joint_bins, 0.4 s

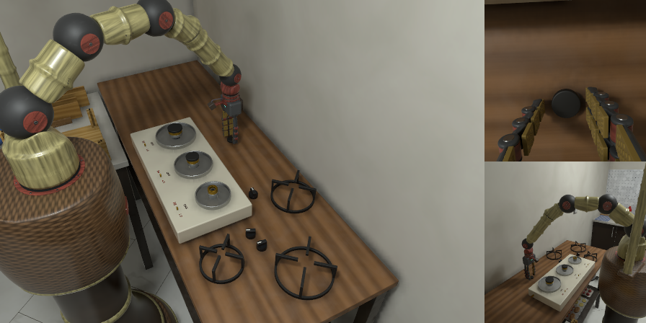R joints -31 55 27 60 0 39 20, 633 370 33, -1 0 -100, -19 98 0, 52. Torso joints 410. Base. Camera 339 -890 1008, 20 73 -66, 96 -27 -1

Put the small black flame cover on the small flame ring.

128 131 128 126 128 128 128 101 128 128 128 128
